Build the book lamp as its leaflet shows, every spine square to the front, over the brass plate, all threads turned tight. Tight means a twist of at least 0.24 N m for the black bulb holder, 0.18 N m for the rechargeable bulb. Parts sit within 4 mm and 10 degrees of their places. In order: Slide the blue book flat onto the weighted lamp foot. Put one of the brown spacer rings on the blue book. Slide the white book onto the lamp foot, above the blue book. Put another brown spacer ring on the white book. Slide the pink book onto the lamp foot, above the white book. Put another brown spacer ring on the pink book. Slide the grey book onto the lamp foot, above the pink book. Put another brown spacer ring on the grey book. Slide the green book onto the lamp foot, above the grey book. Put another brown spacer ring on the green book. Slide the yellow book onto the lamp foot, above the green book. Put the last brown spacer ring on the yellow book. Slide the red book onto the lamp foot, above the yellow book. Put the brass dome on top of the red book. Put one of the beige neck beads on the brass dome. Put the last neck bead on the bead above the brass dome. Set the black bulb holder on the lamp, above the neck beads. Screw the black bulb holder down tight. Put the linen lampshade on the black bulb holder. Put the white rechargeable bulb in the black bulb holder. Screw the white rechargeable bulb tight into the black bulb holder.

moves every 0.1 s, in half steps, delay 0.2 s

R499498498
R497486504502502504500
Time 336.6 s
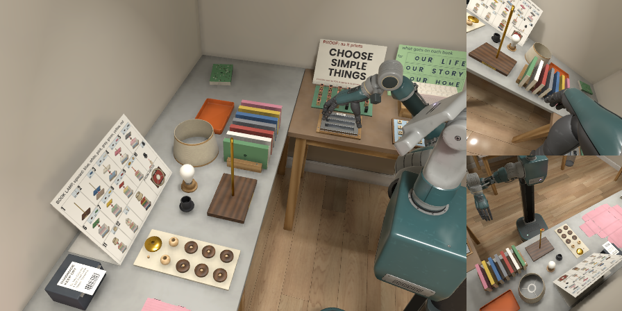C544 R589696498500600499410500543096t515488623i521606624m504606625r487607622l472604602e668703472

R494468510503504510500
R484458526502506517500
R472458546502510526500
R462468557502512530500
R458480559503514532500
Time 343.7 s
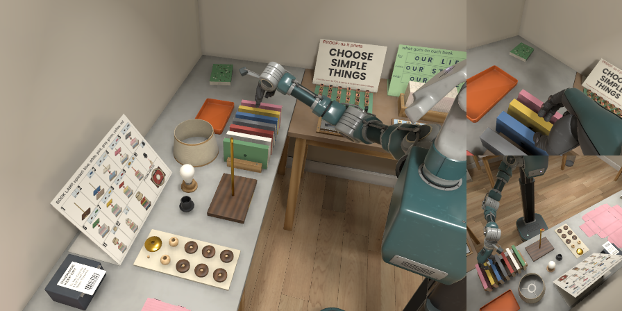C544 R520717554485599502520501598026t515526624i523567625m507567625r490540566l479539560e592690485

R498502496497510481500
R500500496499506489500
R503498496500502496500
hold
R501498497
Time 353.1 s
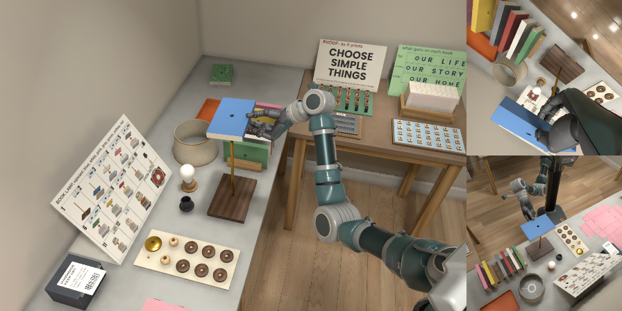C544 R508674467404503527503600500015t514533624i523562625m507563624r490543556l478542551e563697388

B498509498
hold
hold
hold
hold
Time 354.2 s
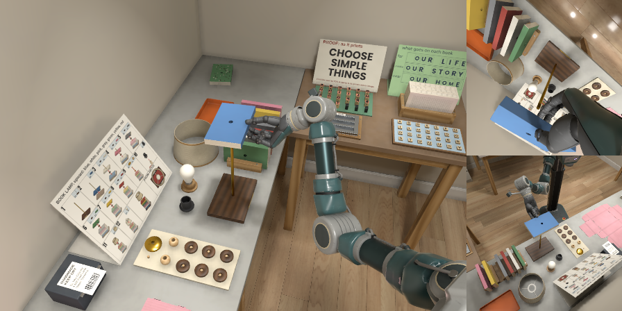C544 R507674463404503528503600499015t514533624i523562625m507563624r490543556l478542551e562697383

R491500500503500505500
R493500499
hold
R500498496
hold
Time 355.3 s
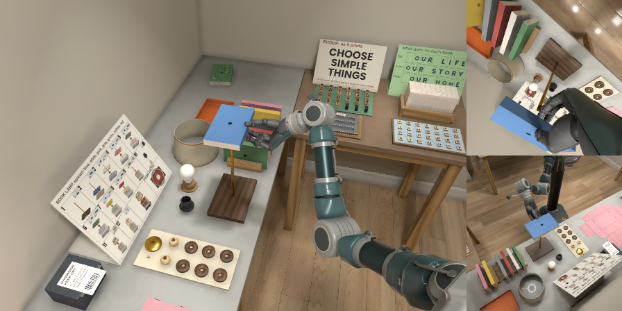C544 R507678463404496528496600499015t514533624i523562625m507563624r490543556l478542551e562702380

R510528497498502510500
R503516496
R496510496
R493504495
R493502495
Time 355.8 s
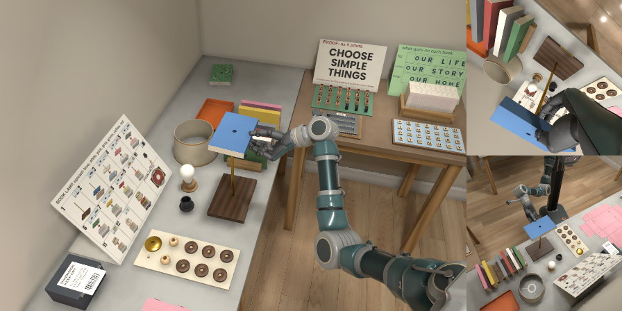C544 R509686463405490529488599497015t514533624i523562625m507563624r490543556l478542551e563706377

R494500496
R496502497
R499502498502500495500
R503502496502500490500
hold
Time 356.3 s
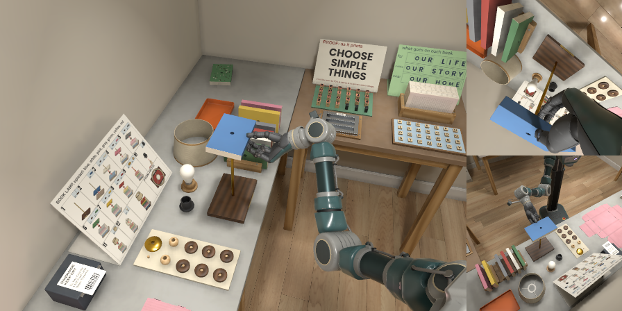C544 R508688463405490529489599497015t514533624i523562625m507563624r490543556l478542551e562706376

R503498496
hold
hold
R501498497500500500500t505526490i498485495m499489496
R500500496t502509498i499495499m500496499
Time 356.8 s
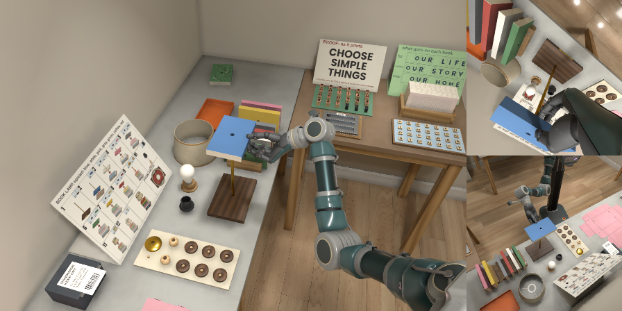C544 R508689463404494529493600498015t514533624i523562625m507563624r490543556l478542551e563706377

R500502496501498497500t500499500i500501500m500501500
R498504496501498493500i500501500
R497506499503498487500t499499500i500502500m500502500
R495514498503498483500t500499500i500502500m500502500
R496534497502498486500t500494499i500505499m500506500r500499501l500499501
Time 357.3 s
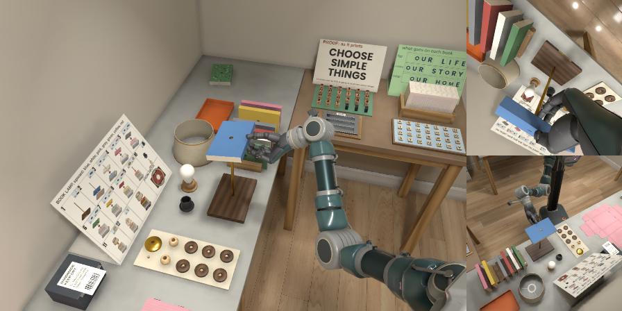C544 R508690463404499528498600498020t514530625i523565626m507565625r490543556l478542551e564706378

R498554496500500491500t500489499i500512499m500513500r500500503l500499504
R498574496497500495500i500513499m500514500r500498506l500499503
R499584498496500493500i500509500r500499503l501499505
R499588498498500492500t501498501i501504500m499504500r500497504l501499504
R499592498498500492500i501501500m499501500r500498503l501499504
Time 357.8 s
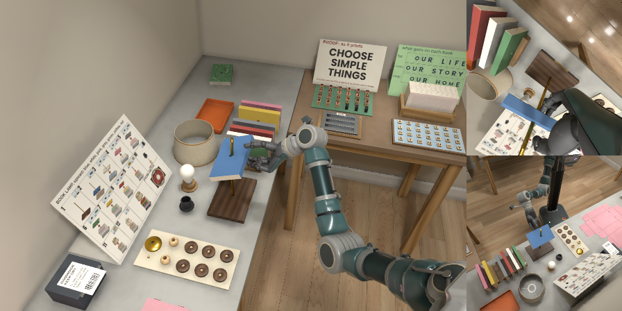C544 R507706463404508527508600498046t514519624i523580625m507581625r490541561l478540555e566709375

R499592498498500492500i501499500m500499500r500499503l500500502
R499586498498500492500i500496500m500496500r500500502
R499584498498502492500i500495500m500495500l500500501
R499576498499502494500i499495501m500495500r500501501
R501562497i499496501m500496500r500501501
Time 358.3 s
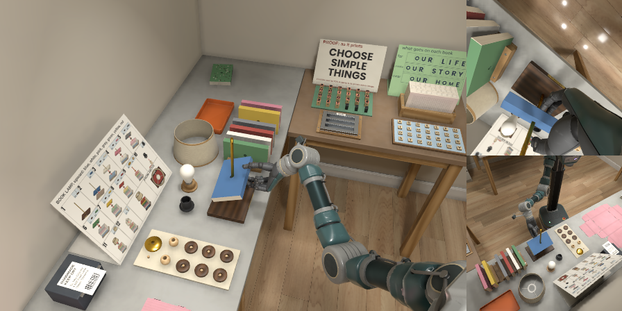C544 R506728464405515526514599496047t515518625i524580625m506582625r490539565l478539559e568713372

R501546497499500498500m500497500
R501534497i500497500
R501528497i500497499m500498500
R501516497
R501504497
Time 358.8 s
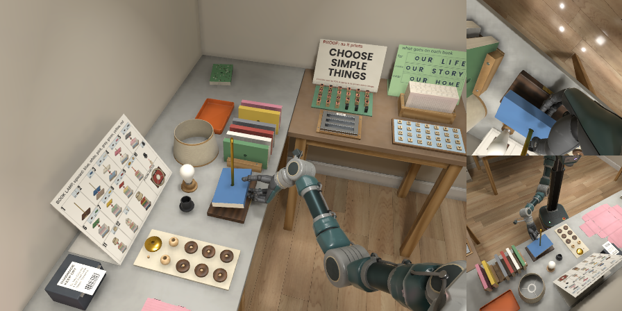C544 R506743464405517526517598495043t515518625i524576626m506576625r490540566l479539560e569715371

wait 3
Ri501500500
R501496497i500501500
hold
hold
R501496493
R502496490
R504502489
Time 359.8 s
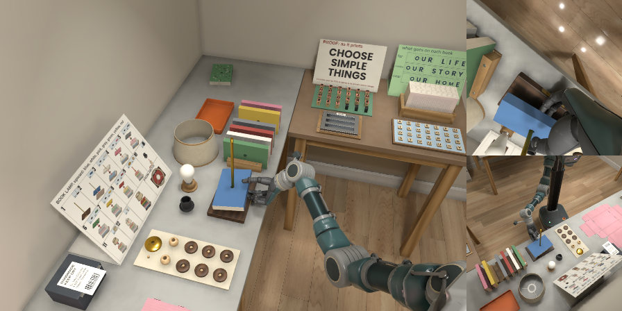C544 R506744464405517526517598495042t515518625i524576625m506576625r490540566l479539560e569715370

R509508491
R515510490
R523508488m501498499e521512496
R532498484
R538490483502498499500
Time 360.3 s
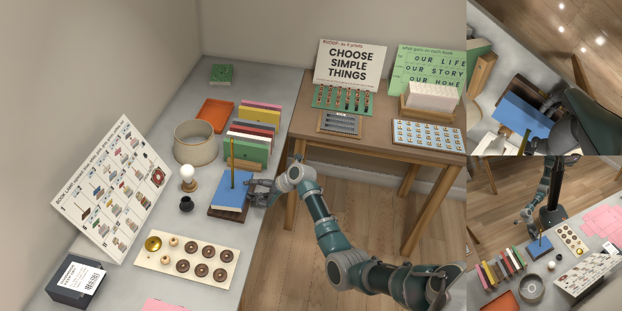C544 R508745462405517527517598495043t515518625i524577625m506576626r490540566l479539560e570717369

R538484483506492495500i500499500m500500501
R535482485510486488500
R524480490514480484500m499501500
R513480495518476482500
R506484495520472481500
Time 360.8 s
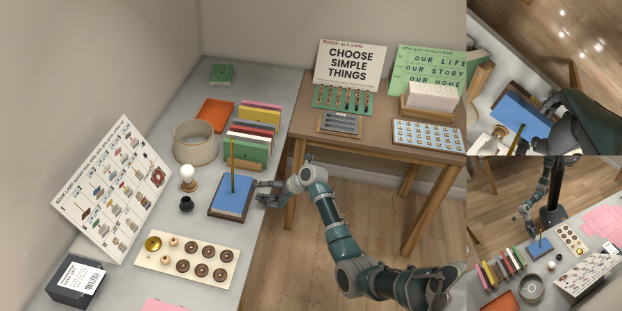C544 R518743458405522521522597501042t515518625i524576625m507575626r490540566l479539560e578721367

R504484494520472478500
R502482490520470478500
R501482488520472478500
R497484486520472481500
R494484483520472481500
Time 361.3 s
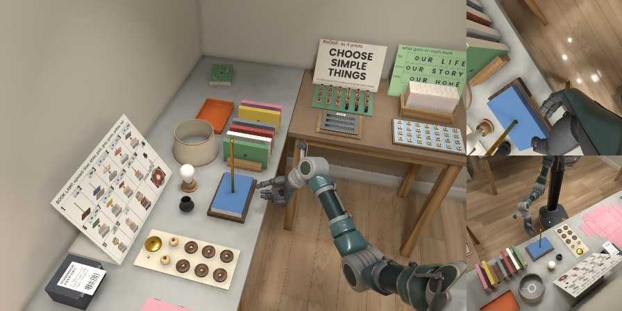C544 R519740456407537502536590526042t515518625i524575625m506575625r490540566l479539560e583719372

R492482479519470479500
R490484476519470479500
R486486471520472481500
R484488468518472482500
R483488466518472482500
